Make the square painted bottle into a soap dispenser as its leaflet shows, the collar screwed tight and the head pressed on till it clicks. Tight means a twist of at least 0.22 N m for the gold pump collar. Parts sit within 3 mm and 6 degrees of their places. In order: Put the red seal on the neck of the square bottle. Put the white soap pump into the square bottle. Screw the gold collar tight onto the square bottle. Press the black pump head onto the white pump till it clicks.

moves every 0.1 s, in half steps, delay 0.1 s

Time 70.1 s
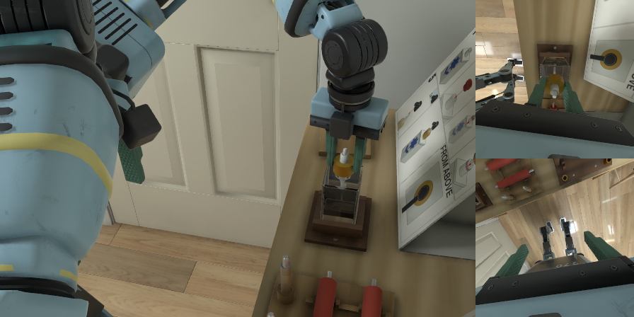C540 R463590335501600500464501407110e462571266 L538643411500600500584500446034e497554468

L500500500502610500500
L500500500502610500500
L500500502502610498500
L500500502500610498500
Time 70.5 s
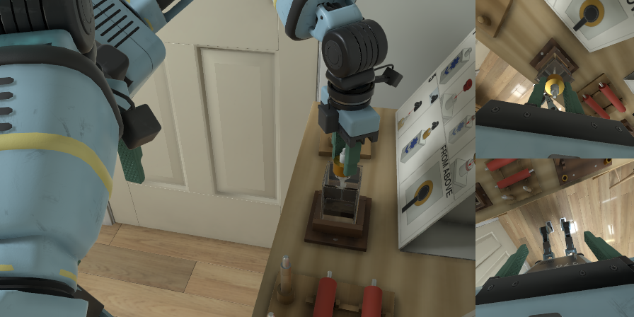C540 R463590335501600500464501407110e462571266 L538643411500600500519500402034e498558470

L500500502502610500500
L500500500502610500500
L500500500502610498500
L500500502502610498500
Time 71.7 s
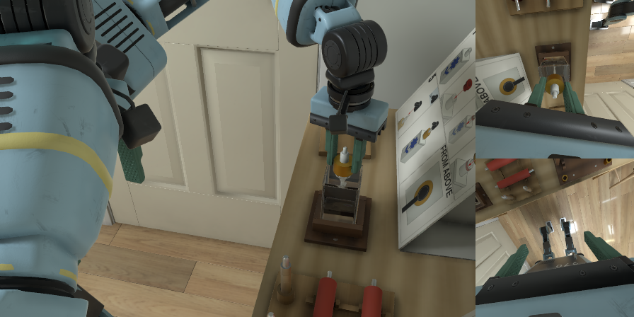C540 R463590335501600500464501407110e462571266 L538643411500600500430500571034e499567474

L500500500500610498500
L500500500502610500500
L500500500502610500500
L500500502500606500500e500512506
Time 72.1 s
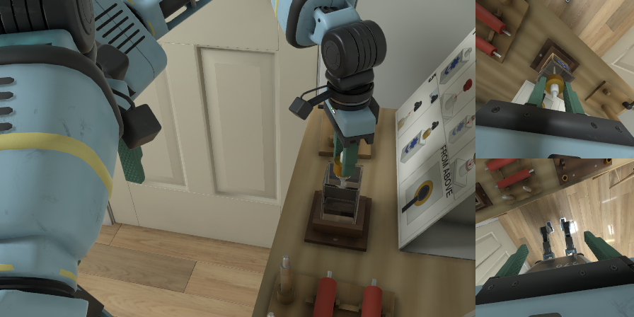C540 R463590335501600500464501407110e462571266 L538643411500600500494500600034e499568474

L500500502500594500500
L500500502500576500500
L500500500502544500500
L500500500502516500500
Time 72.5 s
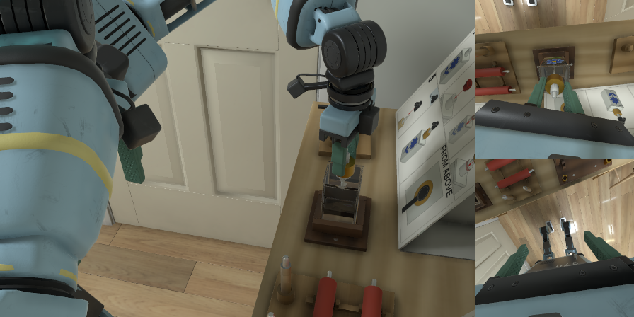C540 R463590335501600500464501407110e462571266 L538643411500600499559501581034e499570475

hold
hold
L500500502500500500514
L500500502500500500507
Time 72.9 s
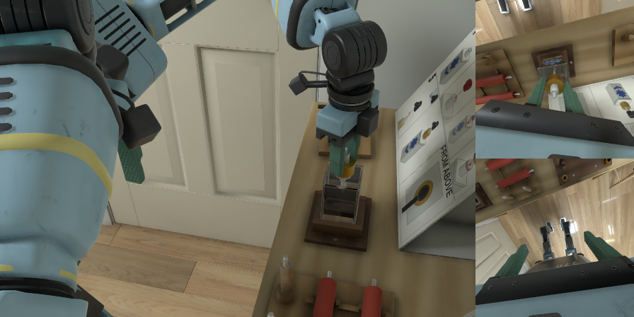C540 R463590335501600500464501407110e462571266 L538643411500600500565500576034e499570475

hold
hold
L500500498500494500500
L500500498500470500500
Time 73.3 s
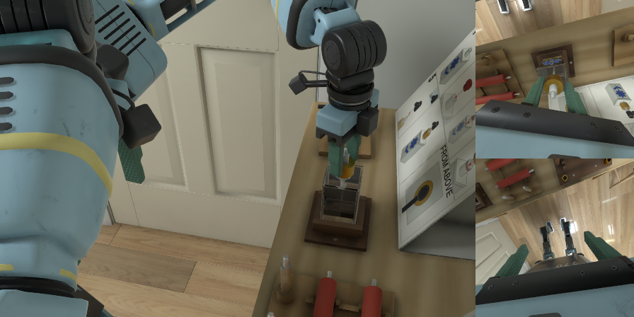C540 R463590335501600500464501407110e462571266 L537643411500600500565500576041e499570475

L500500500500442500500
L500500500500418500500e500500500
L500500500500402500500
L500500500500392502500
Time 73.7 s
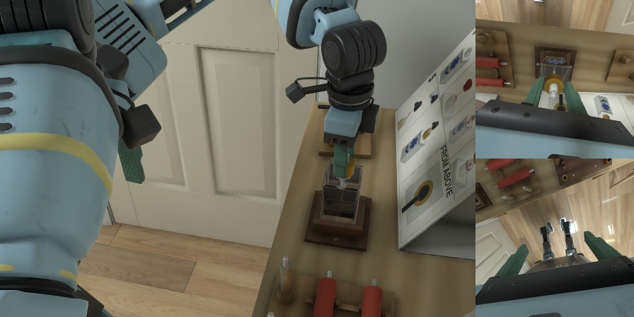C540 R463590335501600500464501407110e462572266 L538643411500600500531500595041e499569475

L500500500500390500500
L500500500500392500500
L500500500498394500500
L500500500498392500500e500498498
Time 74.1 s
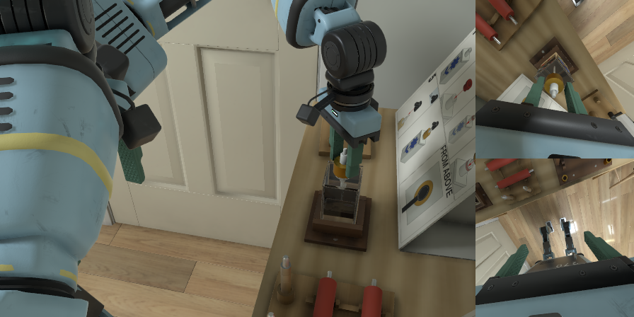C540 R463590335501600500464501407110e462571266 L538643411500600500454500589041e499567474

L500500500500392502500
L500500500500392502500
L500498500500392500500
L500500500500394500500
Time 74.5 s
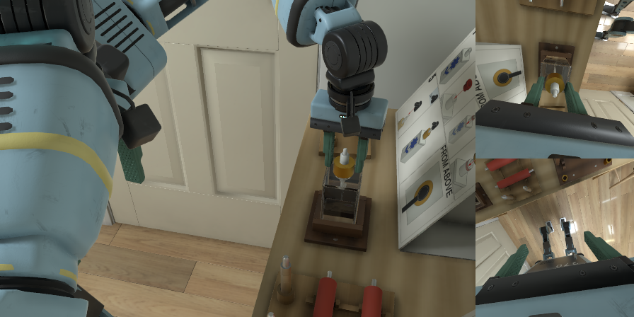C540 R463590335501600500464501407110e462571266 L538643411500600500404500528041e499566473

L500500500498392500500
L500500500498392500500e498494498
L500500500500394502500
L500500500500408502500
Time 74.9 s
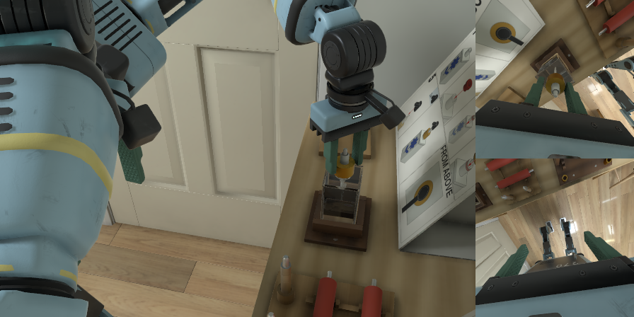C540 R463590335501600500464501407110e462572266 L538643411500600500413500451041e498563473

L500500500500426500500
L498500500500458500500
hold
hold
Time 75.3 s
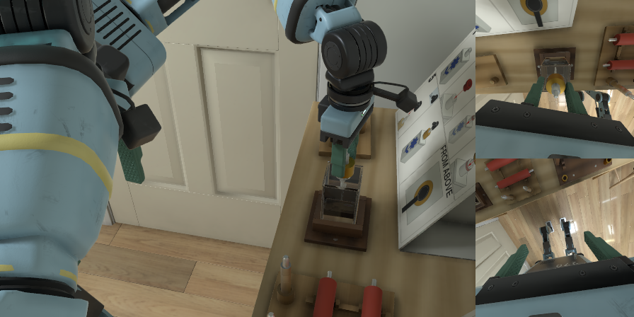C540 R463590335501600500464501407110e462572266 L537643411500600500451500413041e498561471

L500500500500500500484
hold
hold
L502500500
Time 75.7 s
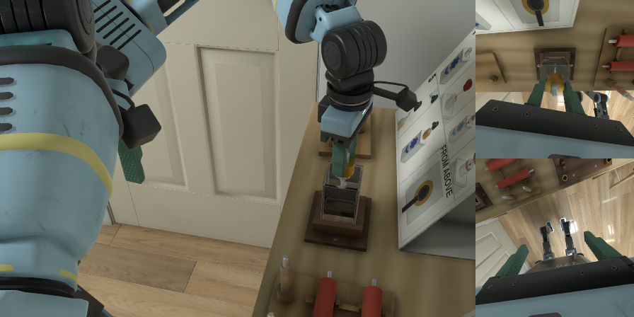C540 R463590335501600500464501407110e462572266 L537643411500600500451500413034e498561471

hold
hold
L500500500500528500500
L500500500500558498500
L500500500500582498500
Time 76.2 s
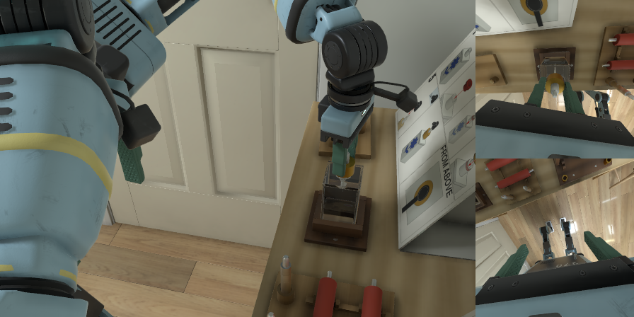C540 R463590335501600500464501407110e462572266 L538643411500600500445500416034e498561471

L500500500500596500500
L502500500500602500500
L500500500500604500500
L500500500500604500500
